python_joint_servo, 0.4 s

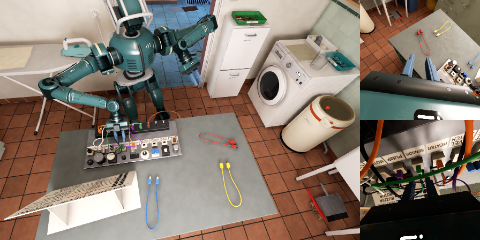R joints 104 64 -113 119 -125 72 -94, 497 -318 95, 52 -21 -83, 39 92 1, 26. L joints 131 42 -106 119 -104 86 91, 491 178 307, 69 18 -70, 27 -96 1, 28. Torso joints 385. Base. Camera 1022 -324 968, -45 35 -82, 53 84 6
right.servo_j([1.814, 1.118, -1.972, 2.084, -2.181, 1.263, -1.636])
right.gripper.move(0.026)
left.servo_j([2.285, 0.725, -1.847, 2.073, -1.812, 1.498, 1.588])
left.gripper.move(0.028)
torso.move(0.385)
base.move(0.000, 0.000, 0.000)

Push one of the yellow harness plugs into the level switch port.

right.servo_j([2.017, 1.124, -1.894, 2.083, -1.952, 1.411, -1.763])
left.servo_j([2.285, 0.725, -1.848, 2.074, -1.812, 1.498, 1.589])
